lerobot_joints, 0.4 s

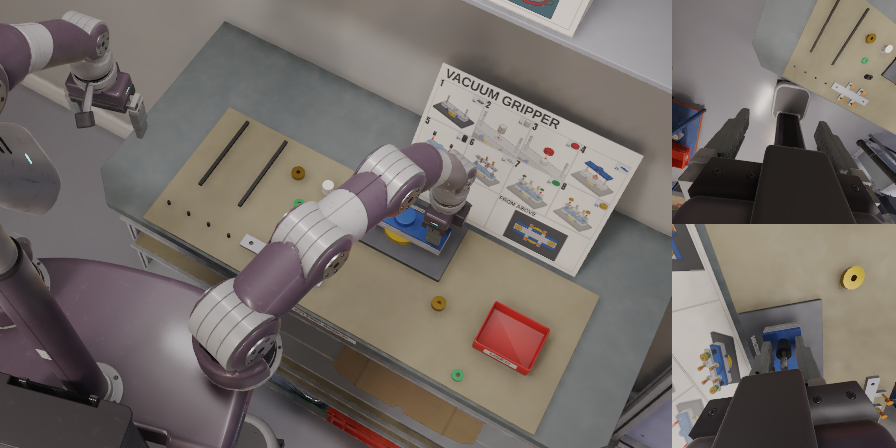R joints 31 72 12 59 -1 38 74, 494 -451 80, -1 0 -100, -97 25 1, 32. L joints -8 1 28 102 0 49 7, 396 142 370, 0 0 -100, 0 -100 0, 94. Torso joints 921. Base. Camera -349 -407 1627, 46 9 -88, 25 -97 3
{"right_j1.pos": 31.0, "right_j2.pos": 72.0, "right_j3.pos": 11.5, "right_j4.pos": 58.7, "right_j5.pos": -0.6, "right_j6.pos": 38.0, "right_j7.pos": 74.2, "right_grip.pos": 34, "left_j1.pos": -7.7, "left_j2.pos": 0.7, "left_j3.pos": 28.1, "left_j4.pos": 102.2, "left_j5.pos": 0.3, "left_j6.pos": 48.5, "left_j7.pos": 7.5, "left_grip.pos": 100, "t1.pos": 921.5, "forward.pos": 0.0, "left.pos": 0.0, "turn_left.pos": 0.0}

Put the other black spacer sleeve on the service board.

{"right_j1.pos": 31.0, "right_j2.pos": 72.2, "right_j3.pos": 11.4, "right_j4.pos": 58.5, "right_j5.pos": -0.6, "right_j6.pos": 38.2, "right_j7.pos": 74.1, "right_grip.pos": 16, "left_j1.pos": -7.7, "left_j2.pos": 0.7, "left_j3.pos": 28.1, "left_j4.pos": 102.2, "left_j5.pos": 0.3, "left_j6.pos": 48.6, "left_j7.pos": 7.5, "left_grip.pos": 100, "t1.pos": 921.5, "forward.pos": 0.0, "left.pos": 0.0, "turn_left.pos": 0.0}
